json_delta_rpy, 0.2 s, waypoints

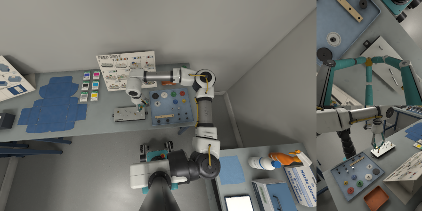R 447 74 911, 0 -1 -100, -22 98 -1, 13, tips 0 -15 199, 11 6 199, -11 5 199. Base. Camera 109 -12 1788, 36 -4 -93, -12 -99 0

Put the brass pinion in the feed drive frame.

{"arm": {"position": {"x": -17.6, "y": 68.3, "z": -2.9}, "rotation": {"roll": 0.3, "pitch": -0.1, "yaw": 0.0}, "grip": 0.00, "thumb": {"thumb_x": 0.0, "thumb_y": 5.3, "thumb_z": -1.4}, "index": {"index_x": -6.6, "index_y": -4.0, "index_z": -2.2}, "middle": {"middle_x": 6.5, "middle_y": -4.4, "middle_z": -2.8}}}
